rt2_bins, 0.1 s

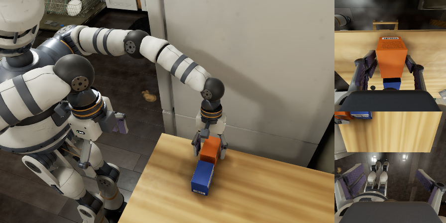R 373 -160 269, 0 0 -100, 0 -100 0, 120. L 566 75 36, 5 -22 -97, 100 1 5, 72. Camera 684 -447 781, -31 63 -72, 93 35 -9

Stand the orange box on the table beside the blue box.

0 128 128 128 128 128 128 0 128 128 130 128 128 128 101
